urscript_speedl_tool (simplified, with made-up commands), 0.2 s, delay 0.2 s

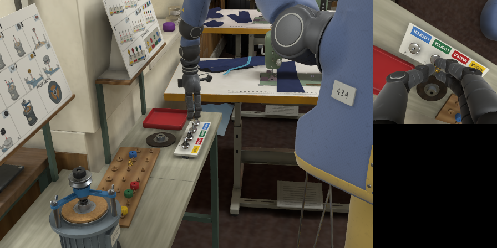R -11 836 1793, 0 100 0, 21 1 -98, 0, tips 0 -11 177, 15 9 178, -15 12 178. Base. Camera 936, -2 44 90, 100 4 0

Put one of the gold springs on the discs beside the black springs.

speedl(in_tool([0.000, 0.003, -0.001, 0.00, 0.00, 0.00]), a=5)
rq_move(254)
set_thumb([0.000, 0.000, 0.000])
set_index([0.000, 0.000, 0.000])
set_middle([0.000, 0.000, 0.000])
set_base([0.000, 0.000, 0.00])
